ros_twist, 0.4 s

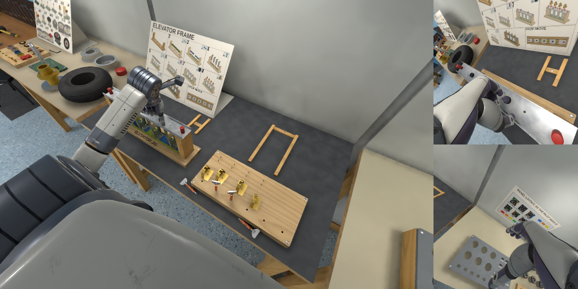R 389 -472 556, 0 0 -100, 100 0 0, 96, tips 15 -12 123, 21 106 124, 4 106 125, -13 107 122, -28 104 102. L 433 517 178, -8 -15 -99, -51 -85 17, 15, tips 15 -24 124, 16 -66 125, 7 -44 74, -10 -40 66, -21 -40 59. Base. Camera 110 39 700, 51 35 -79, 56 -83 0

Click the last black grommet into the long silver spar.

right_twist: {linear: {x: 0.000, y: 0.000, z: 0.000}, angular: {x: 0.00, y: 0.00, z: 0.00}}
right_gripper: {position: 0.096}
right_thumb: {thumb_x: 0.000, thumb_y: 0.000, thumb_z: 0.000}
right_index: {index_x: 0.000, index_y: 0.000, index_z: 0.000}
right_middle: {middle_x: 0.000, middle_y: 0.000, middle_z: 0.000}
right_ring: {ring_x: 0.000, ring_y: 0.000, ring_z: 0.000}
right_little: {little_x: 0.000, little_y: 0.000, little_z: 0.000}
left_twist: {linear: {x: -0.002, y: -0.001, z: -0.001}, angular: {x: 0.00, y: 0.00, z: 0.00}}
left_gripper: {position: 0.019}
left_thumb: {thumb_x: 0.000, thumb_y: 0.000, thumb_z: 0.000}
left_index: {index_x: -0.002, index_y: -0.013, index_z: 0.000}
left_middle: {middle_x: 0.000, middle_y: 0.000, middle_z: 0.000}
left_ring: {ring_x: 0.000, ring_y: 0.000, ring_z: 0.000}
left_little: {little_x: 0.000, little_y: 0.000, little_z: 0.000}
cmd_vel: {linear: {x: 0.000, y: 0.000}, angular: {z: 0.000}}
